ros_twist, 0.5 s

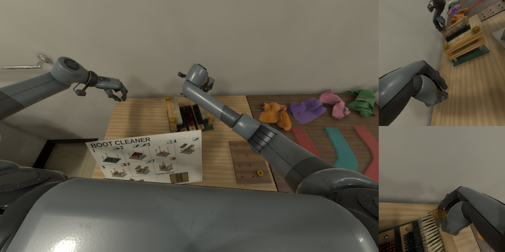R 657 -36 157, 2 -1 -100, 86 -51 2, 19, tips 16 37 121, 26 73 126, 6 72 126, -13 42 57. L 545 386 191, -2 1 -100, -58 82 2, 2, tips 17 -37 123, 24 -56 124, 6 -56 125, -13 -41 67. Base. Head 4 60. Camera 122 5 693, 49 3 -87, 7 -100 0

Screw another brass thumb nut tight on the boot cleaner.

right_twist: {linear: {x: -0.001, y: -0.001, z: 0.000}, angular: {x: -0.01, y: 0.00, z: -0.08}}
right_gripper: {position: 0.004}
right_thumb: {thumb_x: 0.000, thumb_y: 0.000, thumb_z: 0.000}
right_index: {index_x: 0.000, index_y: 0.000, index_z: 0.000}
right_middle: {middle_x: 0.000, middle_y: 0.000, middle_z: 0.000}
right_ring: {ring_x: 0.000, ring_y: 0.000, ring_z: 0.000}
left_twist: {linear: {x: 0.000, y: 0.000, z: 0.000}, angular: {x: 0.00, y: 0.00, z: 0.00}}
left_gripper: {position: 0.002}
left_thumb: {thumb_x: 0.000, thumb_y: 0.000, thumb_z: 0.000}
left_index: {index_x: 0.000, index_y: 0.000, index_z: 0.000}
left_middle: {middle_x: 0.000, middle_y: 0.000, middle_z: 0.000}
left_ring: {ring_x: 0.000, ring_y: 0.000, ring_z: 0.000}
cmd_vel: {linear: {x: 0.000, y: 0.000}, angular: {z: 0.000}}
head: {pan: 0.00, tilt: 0.00}
